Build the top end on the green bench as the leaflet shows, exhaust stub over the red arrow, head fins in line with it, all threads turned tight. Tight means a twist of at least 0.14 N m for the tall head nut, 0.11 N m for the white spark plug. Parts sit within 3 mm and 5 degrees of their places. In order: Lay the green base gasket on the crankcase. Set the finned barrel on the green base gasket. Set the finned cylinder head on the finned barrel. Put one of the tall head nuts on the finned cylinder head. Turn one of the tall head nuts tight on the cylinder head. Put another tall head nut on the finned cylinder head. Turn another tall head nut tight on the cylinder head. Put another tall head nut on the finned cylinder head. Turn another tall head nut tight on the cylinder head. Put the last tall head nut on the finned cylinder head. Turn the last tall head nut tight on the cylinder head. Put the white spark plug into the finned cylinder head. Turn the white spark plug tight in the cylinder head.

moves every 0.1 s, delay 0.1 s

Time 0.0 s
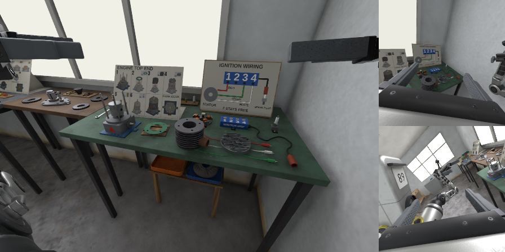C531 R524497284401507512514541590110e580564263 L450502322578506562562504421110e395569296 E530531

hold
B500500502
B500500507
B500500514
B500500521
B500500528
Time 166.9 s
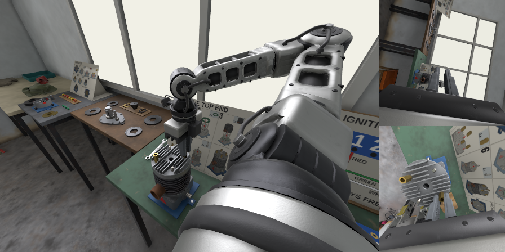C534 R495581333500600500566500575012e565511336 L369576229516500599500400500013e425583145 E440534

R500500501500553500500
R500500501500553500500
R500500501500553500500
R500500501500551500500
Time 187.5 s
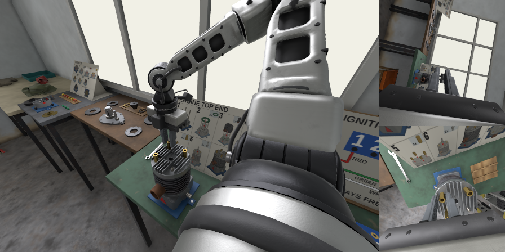C534 R481580342500600500589500454021e544490335 L369576229516500599500400500013e425583145 E440534

R500500500500446500500
R500500500500446499500
R500500500501445500500
R500500500501445500500
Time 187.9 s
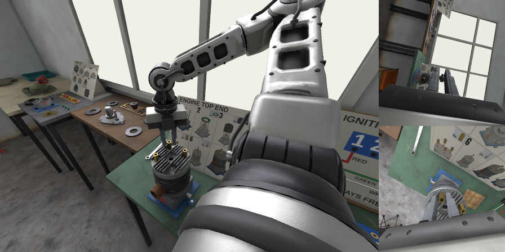C534 R481580342500600500595500532021e548498339 L369576229516500599500400500013e425583145 E440534

R500500500500445500500
R500500500500446499500
R500500500500446500500
R500500500500445500500
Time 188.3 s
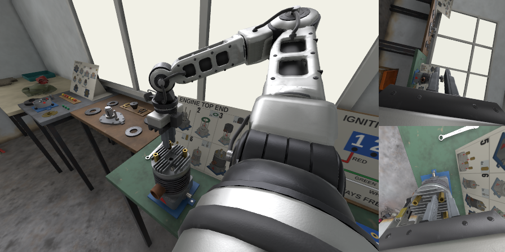C534 R481580342500600500543500591021e551505341 L369576229516500599500400500013e425583145 E440534

R500500500500445500500
R500500500501445500500
R500500500501445500500
R500500500500445500500
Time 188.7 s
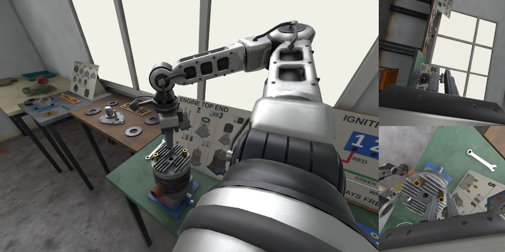C534 R481580342499600500464499593021e552510343 L369576229516500599500400500013e425583145 E440534

R500500500500446499500
R500501500501446499500
R500501500500445500500
R500500500500445500500
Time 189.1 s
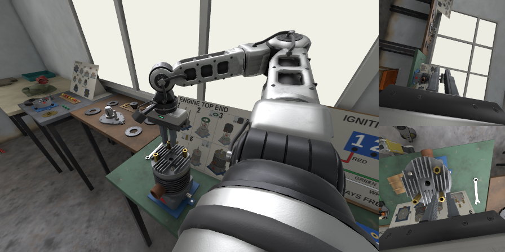C534 R481580342500600501408500539021e553514344 L369576229516500599500400500013e425583145 E440534

R500499500500445500500
R500500499501445500500
R500500500501446499500
R500500500500449499500
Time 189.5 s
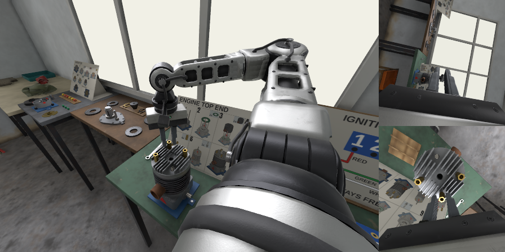C534 R481580342499600500408500460021e554518345 L369576229516500599500400500013e425583145 E440534

R500500500500468500500
R500500500500488500500
hold
R500500500500500500487
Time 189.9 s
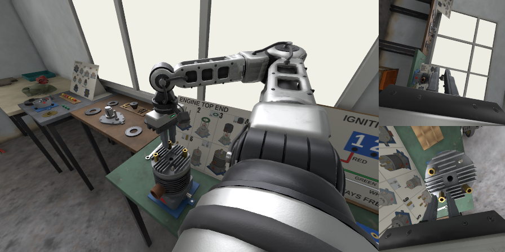C534 R481580342500600500438500422021e553519345 L369576229516500599500400500013e425583145 E440534

hold
hold
hold
R500500500500504500496
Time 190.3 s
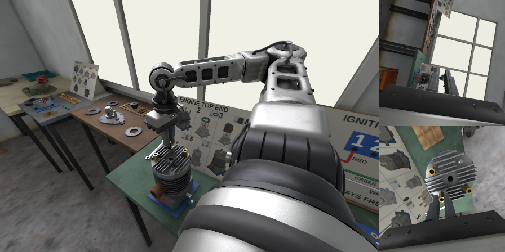C534 R481580342500600500438500422012e553519345 L369576229516500599500400500013e425583145 E440534

R500500500500522500500
R500500500500543500500
R500500500500553500500
R500500500500554500500
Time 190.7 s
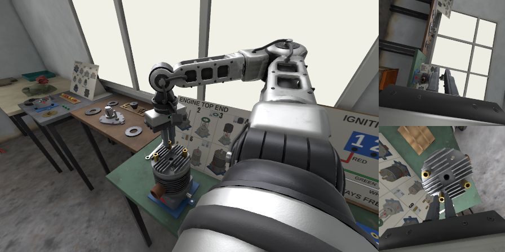C534 R481580342500600501416500445012e553518345 L369576229516500599500400500013e425583145 E440534

R500501500499554500500
R500501500499555501500
R500501500500555501500
R500501500500555500500
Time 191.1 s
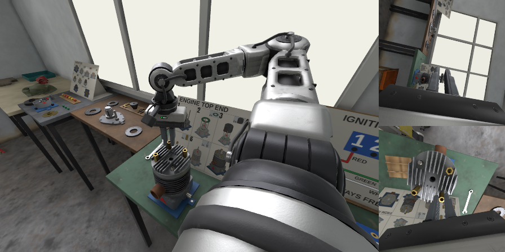C534 R481580342500600500402500522012e553514344 L369576229516500599500400500013e425583145 E440534

R500501500500555500500
R500501500500555500500
R500501500500555501500
R500501500500555501500
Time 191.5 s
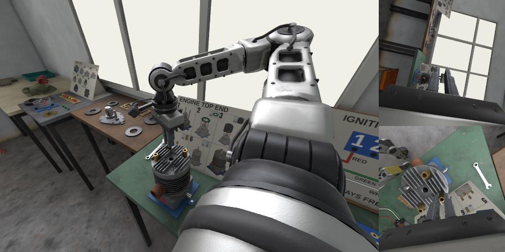C534 R481580342500600500448500586012e552510343 L369576229516500599500400500013e425583145 E440534

R500501500500554500500
R500501500499554500500
R500501500499555501500
R500501500500555500500
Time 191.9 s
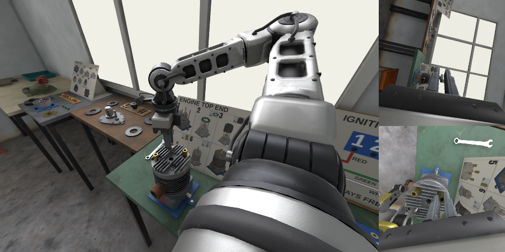C534 R481580342500600500526500597012e551505342 L369576229516500599500400500013e425583145 E440534

R500501500500555500500
R500501501500555500500
R500501501500555500500
R500501501500554500500
